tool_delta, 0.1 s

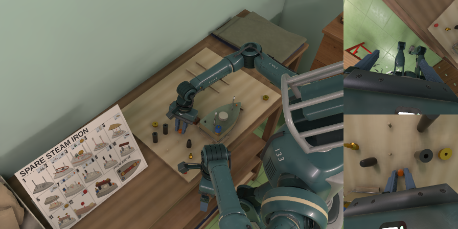R 39 1330 943, -10 98 -17, -87 0 49, 20. L 117 1095 543, 0 100 0, 30 0 95, 110. Base. Camera 1361, 0 79 61, 100 0 0

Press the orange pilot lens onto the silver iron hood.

R500500501500500500480
